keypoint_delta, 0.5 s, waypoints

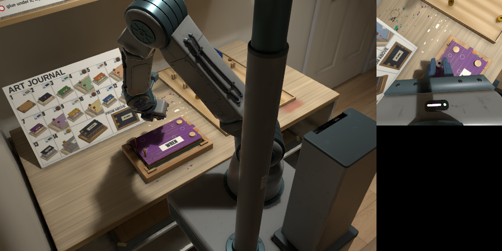R -145 743 906, 16 83 54, 96 0 -29, 18. Base. Camera 863, -4 66 75, 100 5 0

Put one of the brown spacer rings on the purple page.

R444499403495495504463494521 B500500500
